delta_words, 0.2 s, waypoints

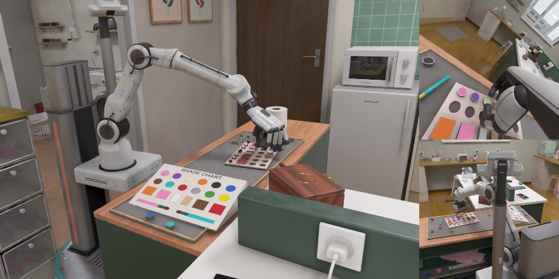R 228 507 1297, 0 100 0, 83 0 -55, 11, tips 24 43 154, 25 89 157, 9 62 98, -14 58 87, -30 56 79. Base. Camera 535, -1 33 95, 100 4 0

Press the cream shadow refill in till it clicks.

R up 4 tipaway 0 close 6t500504500i501495500m500500507r500499507l500499506
